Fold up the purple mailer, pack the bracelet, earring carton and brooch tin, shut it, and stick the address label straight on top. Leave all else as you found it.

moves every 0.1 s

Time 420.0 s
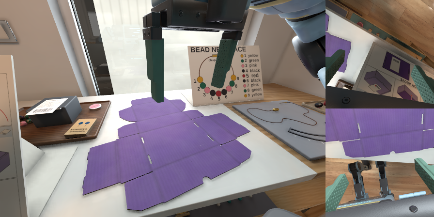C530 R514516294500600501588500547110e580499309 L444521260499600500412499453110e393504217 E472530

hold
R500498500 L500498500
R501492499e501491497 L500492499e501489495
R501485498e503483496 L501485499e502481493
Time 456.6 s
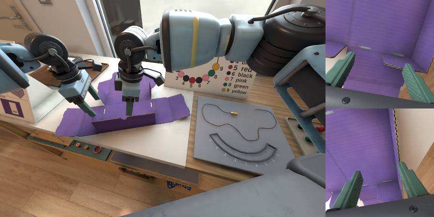C549 R471578320474597495519500402058e561521312 L437583328515599501519499402079e387529263 E487549

R506506467
R504525478499500500488e503504501
R502528491
R500518501500500500485
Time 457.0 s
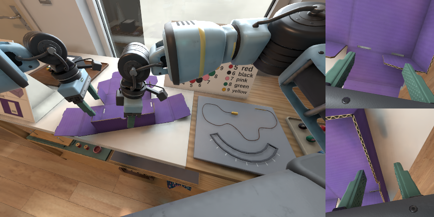C549 R472585312474596495519500402039e563521312 L437583328515599501519498402079e387528263 E487549

R499509503
R499505503500500499484
hold
R499501502
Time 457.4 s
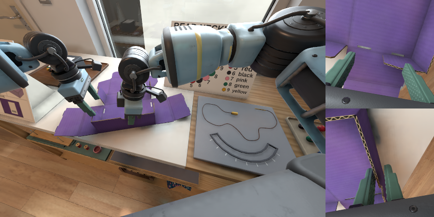C549 R472587313475597495519500402016e562522312 L437583328515599501519498402079e387528263 E487549

R500501502
R500501501500500500484
hold
hold
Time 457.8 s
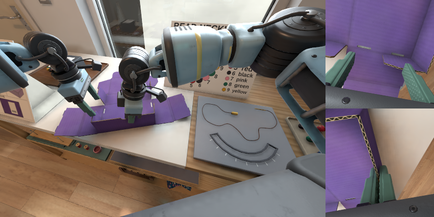C549 R472587313475597495519500402003e562522312 L437583328515599501519498402079e387528263 E487549

hold
R499503501
R499508500
R499511500
hold
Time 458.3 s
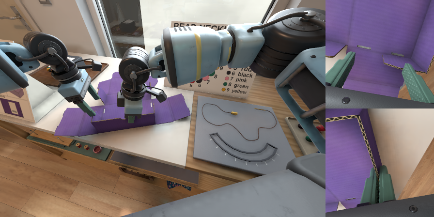C549 R472588313475597495519500402002e562523312 L437583328514599501519499402079e387529263 E487549

hold
L498497504
L496487509502501501500
L494486523505501501500e508490505
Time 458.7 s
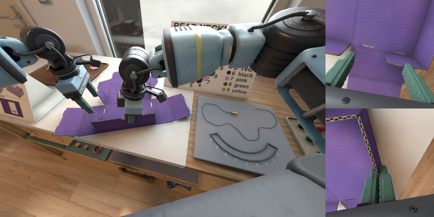C549 R472587313475597495519500402002e562522312 L436579330514599503518500402079e388527263 E487549

L493494534506500501500
L493501540506500501500
L492504541505500501500
L492509538504500501500
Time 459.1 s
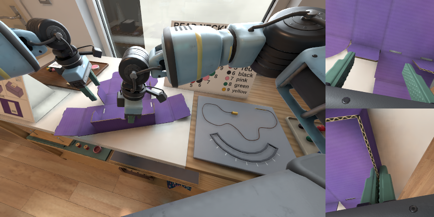C549 R472587313475597495519500402002e562522312 L433579347512599510518508402079e395527269 E487549

L494515533
L497525520499500500500
L499533506496500499500
L500527496
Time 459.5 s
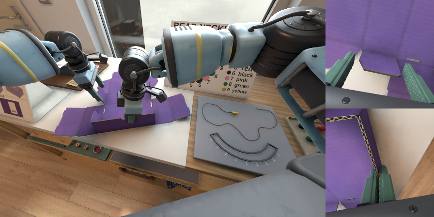C549 R472587313475597495519500402002e562522312 L432590353513599508518505402079e403533275 E487549

L501513491
L501499490499500500500
L501493491497500500500
R499511502500500500500 L502489490496500499500
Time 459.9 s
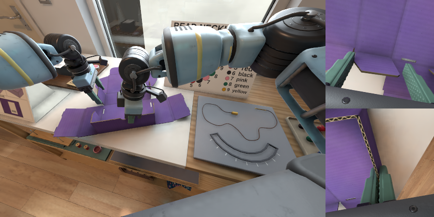C549 R472587313475597495520500402002e562522312 L433588349513599507519504402080e400533273 E487549

L502487487495500499500
L503486483494500499500
L504487480493500499500
L504489475492501498500
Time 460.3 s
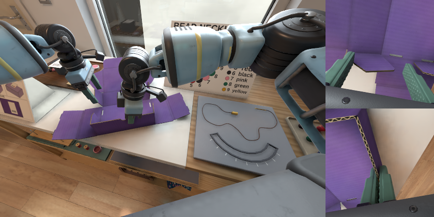C549 R472587312475597494522499402002e562523312 L434582343514599501519498402080e398530272 E487549

L504492474492501498500
L503499481
hold
hold
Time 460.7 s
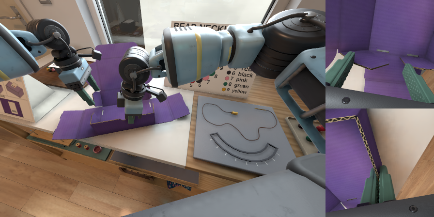C549 R472587313475597494521499402002e562523312 L435579337515599498518495402080e394528269 E487549

hold
L504504489498497500497
L507503479499495500500e487493488
L507505474500496500495e484495486
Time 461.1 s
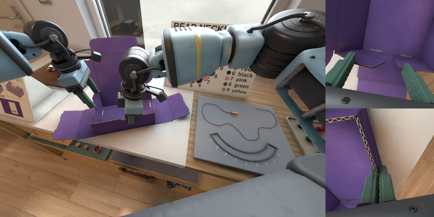C549 R472588313475597494521499402002e562523312 L437579332514599500522497403073e392527267 E487549

L506509474499498500492e485501487
L505513476e487505489
L504515479499500499500e489503490
L502514487e493504494
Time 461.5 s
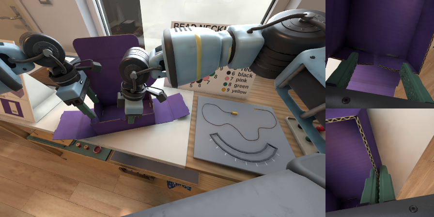C549 R472587313475597494521499402002e562523312 L439582323514599502523498403069e386527261 E487549

L500511495
L499509498497500500500
hold
hold
R499504502501500500523
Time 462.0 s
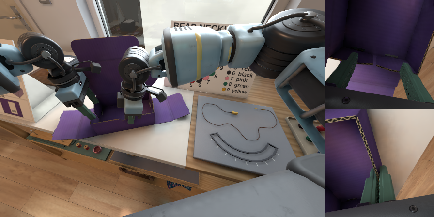C549 R472587312475597494521499402002e562523312 L439582323514599502523499403070e385527260 E487549

R499496500501498500521
R501478501501497500500
R506462504502495500505
R519470513503489499500
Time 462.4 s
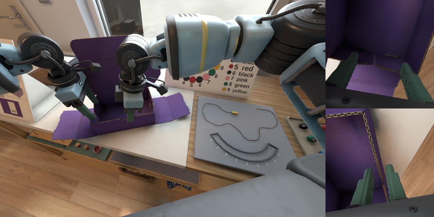C549 R473578313475597494526501404021e564519311 L439582322514599502523499403070e385527260 E487549

R532488520504481498497e525496499
R541499526505475498500e530503500
R544501528506472498497e533506499
R546503528506471498500e532507498
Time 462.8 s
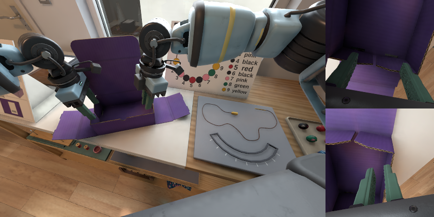C549 R490576323480598494557507418015e577520311 L439582322514599502523499403070e385527260 E487549

R546503528506470497500
R544505528507470497500
R542508525506470498497
R539511521505470498500
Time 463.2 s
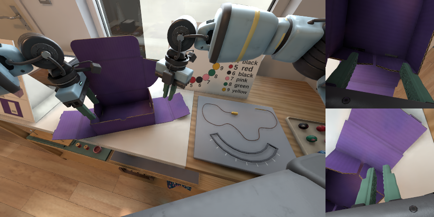C549 R509577334485599496587511452012e589524309 L439582322514599502523499403070e385527260 E487549

R536514518505470498500
R533519515505470498500
R532522513504470498500e518511495
R530524511503471498500e516511494
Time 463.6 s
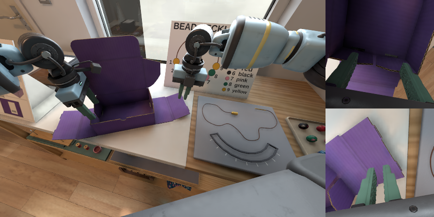C549 R524585341489599497599510495012e598529307 L439582322514599502523499403070e385527260 E487549

R527526510503473499500e515512495
R518530506502481499500e510514497
R508530503502491499500e504511499
R502520501e501506500
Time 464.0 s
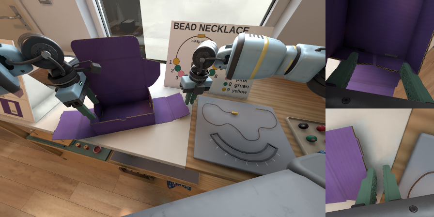C549 R532597344492600498597509523012e603534306 L439582322514599502523499403070e385527260 E487549

R500507501500500500500e500502500
R499501500
hold
R499501500500500500500
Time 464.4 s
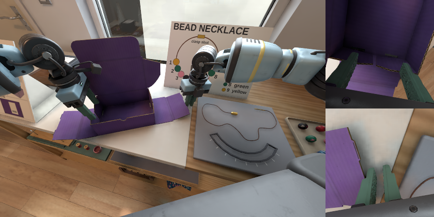C549 R532599344492600498597509523012e603535306 L439582322514599502523499403070e385527260 E487549

hold
R496497500500500502500
R489492499499500505500
R482485497498500509500
